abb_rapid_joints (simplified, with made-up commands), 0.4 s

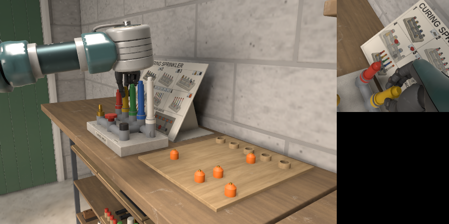R joints 22 98 -18 98 -110 67 -129, 476 -552 153, 3 0 -100, 76 -65 2, 13, tips 14 32 124, 24 60 125, 7 61 125, -10 43 56, -22 41 51. Torso joints 627. Base. Camera -563 -398 322, 93 -29 -23, -30 -95 0
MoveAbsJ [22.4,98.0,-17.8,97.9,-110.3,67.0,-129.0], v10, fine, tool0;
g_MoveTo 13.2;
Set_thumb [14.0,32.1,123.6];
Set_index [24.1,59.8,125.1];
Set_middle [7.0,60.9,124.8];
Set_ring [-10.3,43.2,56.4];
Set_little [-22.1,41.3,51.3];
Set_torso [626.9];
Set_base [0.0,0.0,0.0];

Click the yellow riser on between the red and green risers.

MoveAbsJ [22.0,97.6,-18.8,97.4,-110.4,66.0,-129.1], v20, fine, tool0;
g_MoveTo 0.0;
Set_thumb [17.4,57.5,113.8];
Set_index [21.4,46.3,120.1];
Set_middle [6.0,48.2,119.1];
Set_ring [-10.5,42.7,56.7];
Set_little [-21.6,41.3,51.7];
